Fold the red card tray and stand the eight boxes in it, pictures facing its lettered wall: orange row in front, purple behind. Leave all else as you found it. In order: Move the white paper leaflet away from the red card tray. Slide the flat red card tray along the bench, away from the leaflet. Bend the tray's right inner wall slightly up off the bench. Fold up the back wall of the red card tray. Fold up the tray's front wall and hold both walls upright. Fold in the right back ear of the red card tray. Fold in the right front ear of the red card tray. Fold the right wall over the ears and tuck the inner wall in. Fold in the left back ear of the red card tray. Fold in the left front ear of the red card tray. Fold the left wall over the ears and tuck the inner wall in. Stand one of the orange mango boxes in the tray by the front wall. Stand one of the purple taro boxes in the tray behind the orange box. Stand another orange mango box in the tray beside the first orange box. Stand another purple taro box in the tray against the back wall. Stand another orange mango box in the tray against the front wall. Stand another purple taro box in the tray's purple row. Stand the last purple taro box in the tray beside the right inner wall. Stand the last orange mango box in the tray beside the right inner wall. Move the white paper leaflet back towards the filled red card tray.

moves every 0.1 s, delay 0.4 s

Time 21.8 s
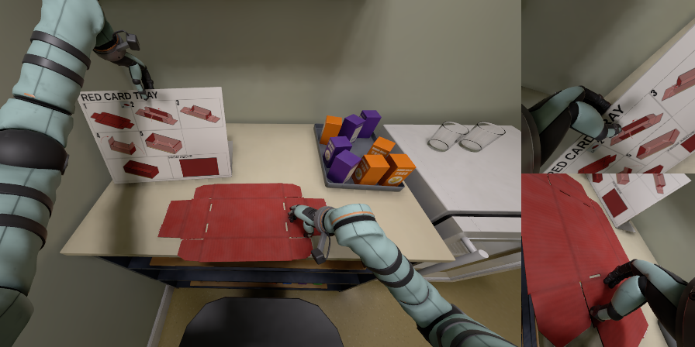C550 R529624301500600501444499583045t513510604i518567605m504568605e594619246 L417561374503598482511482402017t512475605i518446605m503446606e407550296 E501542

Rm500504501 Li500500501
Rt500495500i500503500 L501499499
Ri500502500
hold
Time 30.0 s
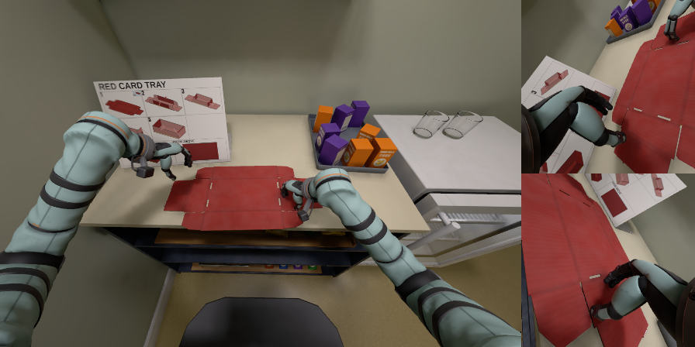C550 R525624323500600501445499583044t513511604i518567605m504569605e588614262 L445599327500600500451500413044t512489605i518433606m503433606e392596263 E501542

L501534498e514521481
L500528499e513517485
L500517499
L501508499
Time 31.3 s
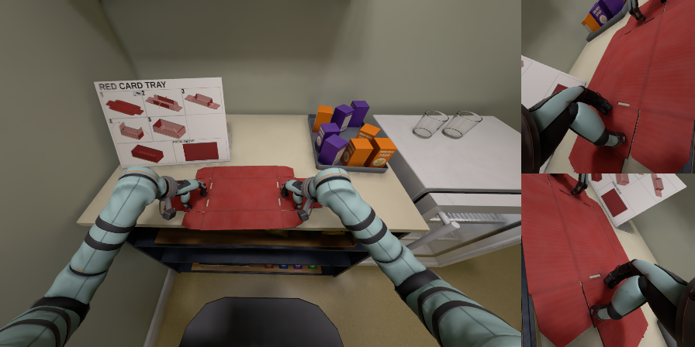C550 R525624323500600501445499583043t513511604i518567605m504567605e588615262 L449624323500600500445500416044t511490605i517433605m503433605e401613249 E501542

R527504487500502500500i500501500 L529503491499502500500t505496500i502496500e516508504
R528504487m499501501 L523502493499502500500t506496500e513506502
R527504487499502500500t500497501 L512502496m501499501e506504500
R522503490t499495501i500499501 Lt504497500
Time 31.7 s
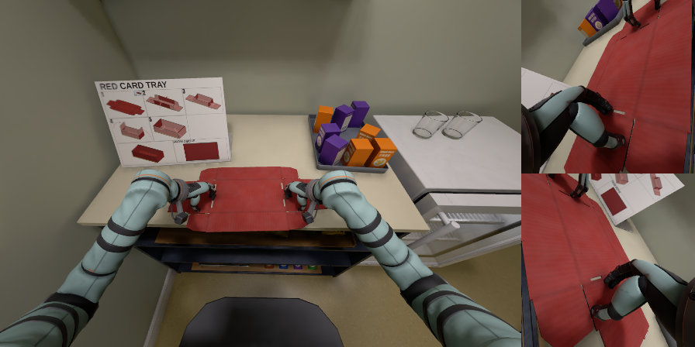C550 R529624322500600501445499584042t512512604i518568605m504567605e591615261 L458624320500600501444500417046t510491604i517434605m503432605e404614250 E501542

R512504494t498493501
Rt498490501i500499500m500498501 Li500500501m500501501
Rt498488500
Rt498487500m500497500
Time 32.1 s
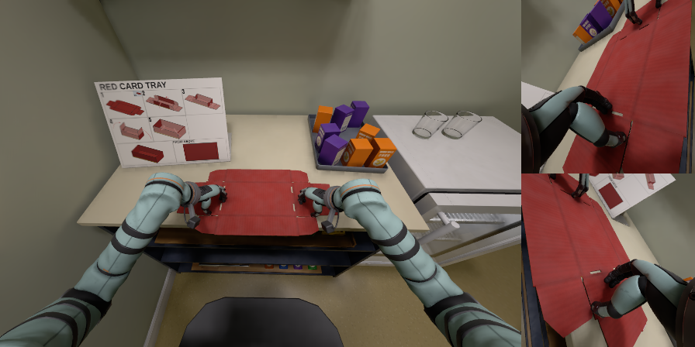C550 R540624317499600501448499585039t514517604i518568605m503569605e599614252 L465624318500600500442500419045t513489604i519431605m504431605e409616252 E501542

R507504497t498486500m500496500 L505503498t500499500i499501500m499501501
R515504493 L514503494t499500500m499502501
R518503492t501501500m499495500 L517503492499500500500
Rt501505500 Lt499500500
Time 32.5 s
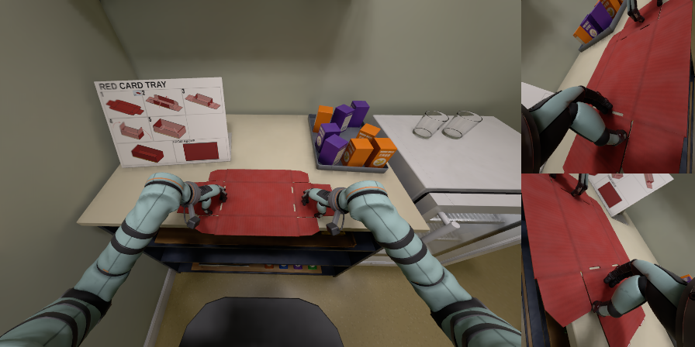C550 R541624316499600501448499585040t513516604i518568605m504570605e601614250 L465624318500600501442500419044t515487604i519431606m504431605e409616252 E501542

R504503499 Lt499500500
Rt501504500i499498500m500497501 L501503499
Lt499500501
R503497500500498500500t500504500i499497500m500497500 Lm501500501
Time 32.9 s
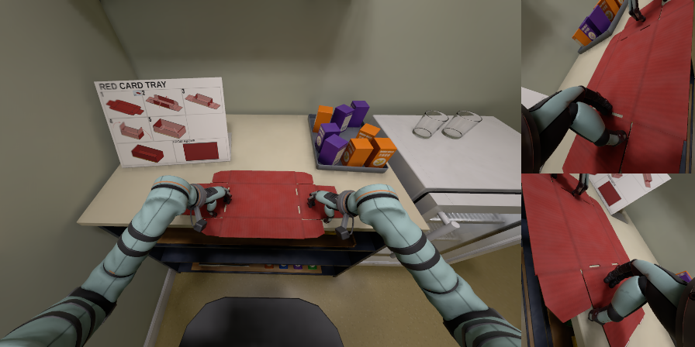C550 R546624314499600501448498585049t512506604i518568605m503568605e605613247 L469624316500600501442501418043t514488604i518432605m503433605e411617253 E501542

R507483502501493502500t500506500i500496500 L501505499t498501501
R512477505502486505500t501515498i500490499m500495499e513488503 L500506499t498501500
R517486508504477509500t500501500i500499500m500501500e511493494 Lm502498501
R520496510506472511500t500496500i500502500e509496491
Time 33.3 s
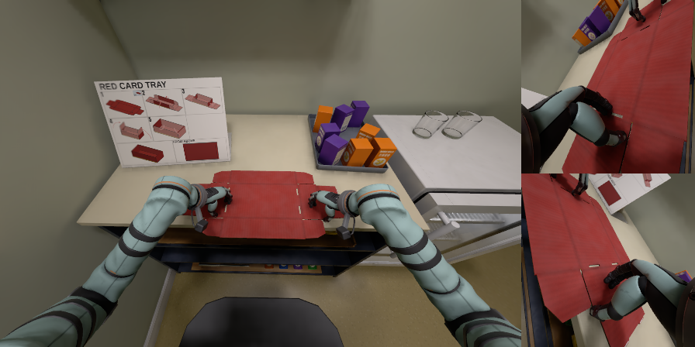C550 R546624314499600501447499585043t513511604i518567605m503566605e605612246 L470624316500600501442501418043t514488605i518432605m503433605e411617253 E501542

R522499512506471511500e506496497
R522499512507471511500e502495507 Li500501500
R521499512507470512500e501493515 Lm500498501
R521499512507470512500e500490523
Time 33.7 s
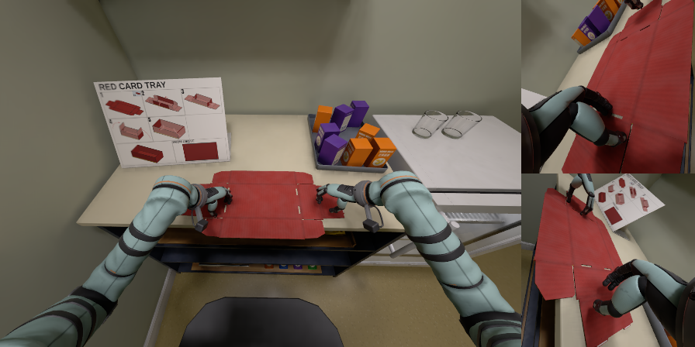C550 R552618317488599504427489568031t513519604i517562605m503563605e610609246 L470624316500600500442500418044t513489605i518432605m503434605e411617253 E501542

R521499512507470511500e499487529 Lm500497501
R516498510506477509500 L499506499
R507498505503489505500
Lm500496501
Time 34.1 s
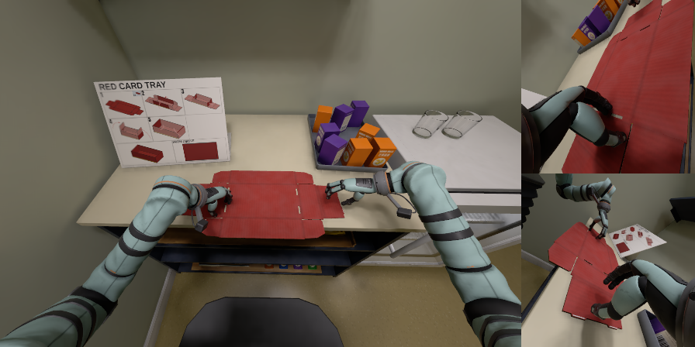C550 R561618322468595504409468528039t513514604i518565605m503565605e611606248 L469624316500600500442500418044t513489605i518432605m504433605e411617253 E501542

hold
R499499500500500499500
Lm500496501
R497502500 Lm500495501
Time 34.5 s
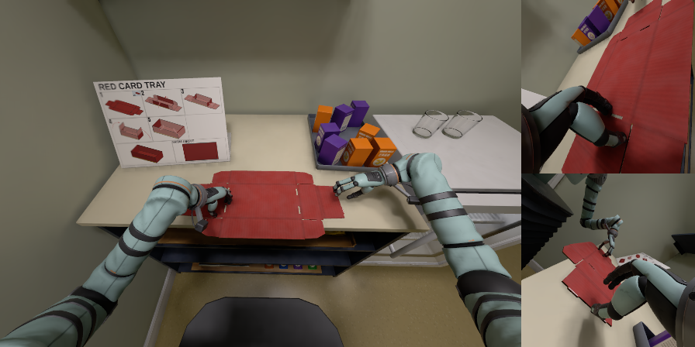C550 R566618325457590501410457500039t513513604i518565605m503565605e611602257 L470624316500600500442500418044t513489605i518432605m504434605e411617253 E501542

R494507500499499499500 Li500501500
R492509501
R494509501 Lt499500500i501502500m499495501
R496507500
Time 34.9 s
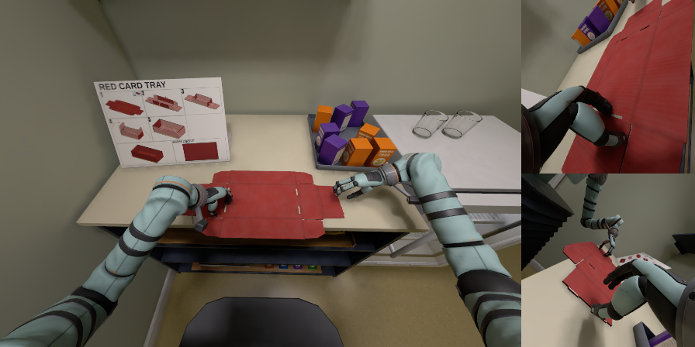C550 R566618325458591501409458500039t513513604i518565605m503565605e610602258 L470624316500600500442500418044t513489605i517432605m504433605e411617253 E501542

R496503499
R493502500
R490501500t500499501 Lm500495501
R487501500
